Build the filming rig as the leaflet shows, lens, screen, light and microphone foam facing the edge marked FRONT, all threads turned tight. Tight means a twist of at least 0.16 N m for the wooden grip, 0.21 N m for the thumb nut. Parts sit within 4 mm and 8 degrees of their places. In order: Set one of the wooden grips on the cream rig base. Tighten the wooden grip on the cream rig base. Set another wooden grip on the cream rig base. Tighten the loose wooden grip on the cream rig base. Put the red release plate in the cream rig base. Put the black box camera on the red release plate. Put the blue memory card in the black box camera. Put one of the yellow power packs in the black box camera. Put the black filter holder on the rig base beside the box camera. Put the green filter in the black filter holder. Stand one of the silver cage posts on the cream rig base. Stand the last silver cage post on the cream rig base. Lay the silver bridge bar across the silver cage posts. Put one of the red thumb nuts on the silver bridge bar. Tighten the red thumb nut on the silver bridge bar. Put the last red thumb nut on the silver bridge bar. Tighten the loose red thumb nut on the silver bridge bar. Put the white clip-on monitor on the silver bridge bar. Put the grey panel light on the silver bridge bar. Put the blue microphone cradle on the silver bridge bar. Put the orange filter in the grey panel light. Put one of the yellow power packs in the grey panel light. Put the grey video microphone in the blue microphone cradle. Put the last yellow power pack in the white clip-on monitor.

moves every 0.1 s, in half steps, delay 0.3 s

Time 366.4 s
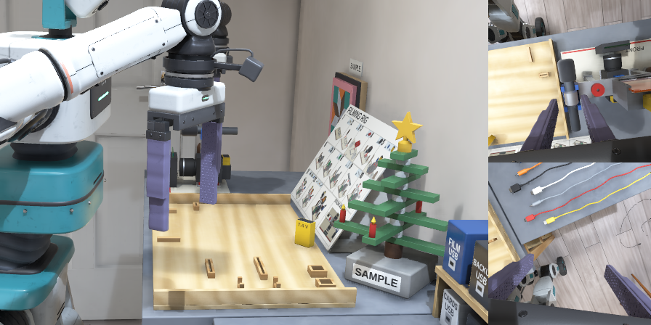C514 R485576472500600500460500408128e428537432 L484578683500600500488500599042e418540705

L563524412500526500500e567446472
L564538414499526498500
L564544414499526498500
L563550415499526498500
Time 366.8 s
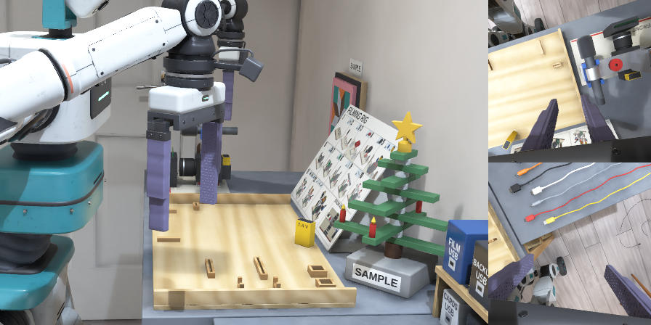C514 R485576472500600500460500408128e428537432 L496578666499600501506499600042e432528700

L563550415499526498500
L563548415498526497500e577488446
L564548414498526497500e577496442
L564550416499524498500e577506436
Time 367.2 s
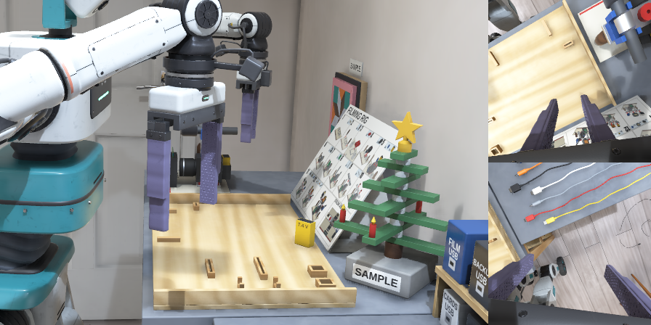C514 R485576472500600500460500408128e428537432 L508587649499600501523499597042e445523693

L564550416499524498500e573510432
L564548416498526497500e570518427
L564548416499526496500e564524424
L560548422500524497500e558528421
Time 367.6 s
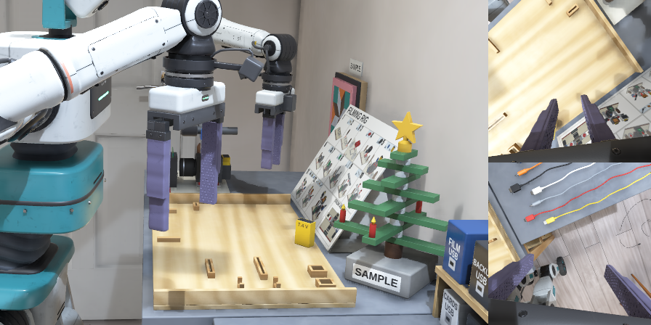C514 R485576472500600500460500408128e428537432 L524599628499600501543500590042e467522676

L555546428500522497500
L542542447498516497500
L530534466498510497500
L516522485500506497500
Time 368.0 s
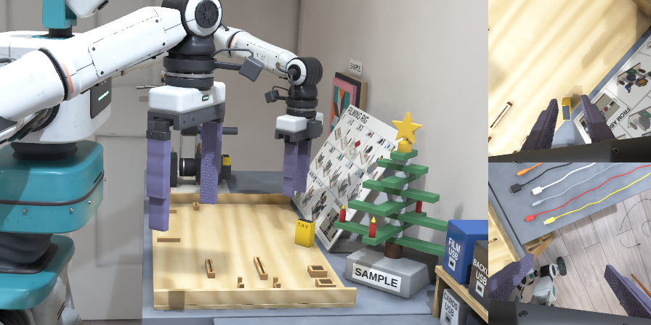C514 R485576472500600500460500408128e428537432 L536610610499600501559500581042e480528658

L505512496
L501506502
L502504503
L501502502
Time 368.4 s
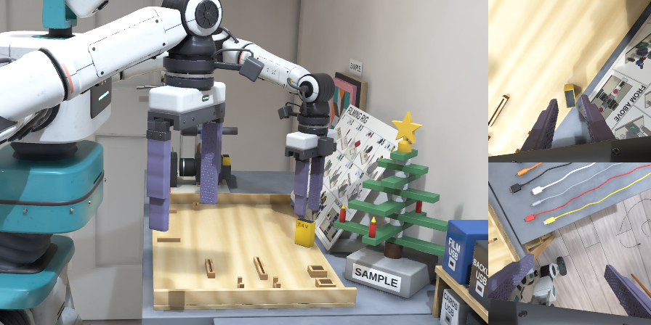C514 R485576472500600500460500408128e428537432 L540615606500600500563500578042e483532653

hold
hold
hold
L498516501
L498534501498500501500
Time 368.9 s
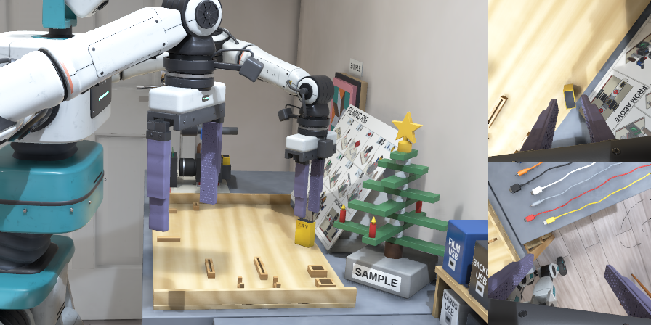C514 R485576472500600500460500408128e428537432 L540615606500600500563500578042e483532653

L501536502
L501526502
L500514500
hold
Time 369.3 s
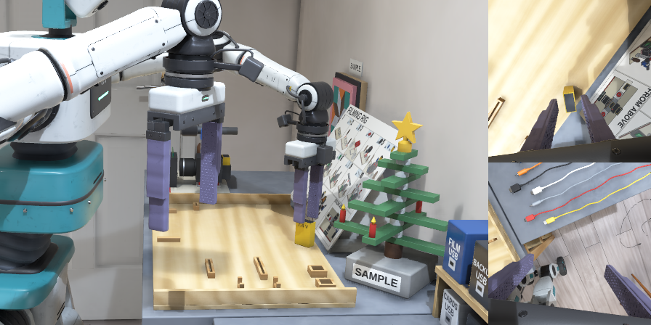C514 R485576472500600500460500408128e428537432 L540621606500600500563501578042e484535653

hold
L500500500500500500466
hold
hold
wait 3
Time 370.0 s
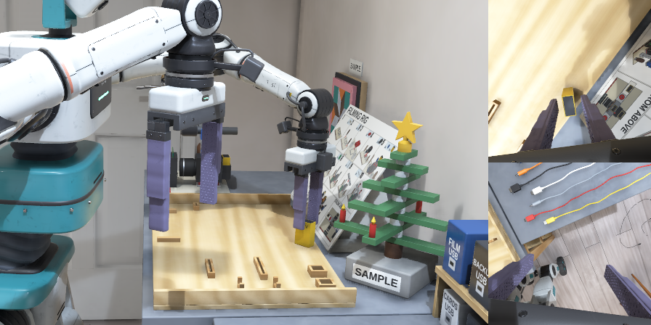C514 R485576472500600500460500408128e428537432 L540623606500600500563500578042e484536653

hold
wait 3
L498478504
L498454514500502500500
L496438544500506500500
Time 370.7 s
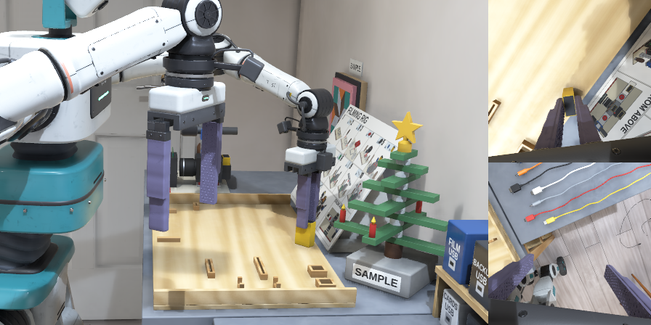C514 R485576472500600500460500408128e428537432 L540623606500600500563500578019e484536653

L491436576500510500500
L488440598500514500500
L485448606500516500500e456478568
L480454607501516502500e453480563
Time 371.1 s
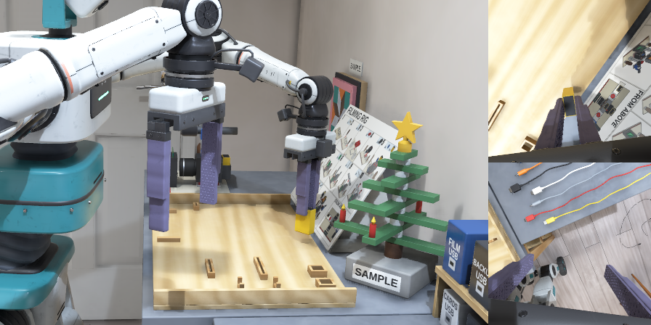C514 R485576472500600500460500408128e428537432 L540614611500600500565500576019e482532657

L476454608501516502500e450484560
L474454609501516502500
L472456609501516502500
L469456606501514502500
